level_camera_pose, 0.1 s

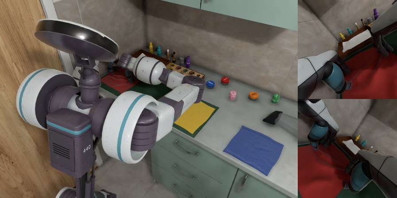R -158 957 1299, -1 100 3, 30 -2 95, 25, tips 21 35 153, 30 81 155, 5 81 154. L -297 957 1407, -3 100 4, -51 2 -86, 24, tips 21 -36 153, 30 -80 154, 6 -80 154. Base. Camera 1004, -3 66 75, 100 5 0
R461739575499600503530498595025t500500500i500500500m500500500 L426739602497600504449502414024t500500500i500500500m500500500 B500500500

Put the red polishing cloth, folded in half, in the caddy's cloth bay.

R461740575499600503530498595030t500498500i500502500m501502500 L426740602497600503449501414029t500503500i500497500m500498500
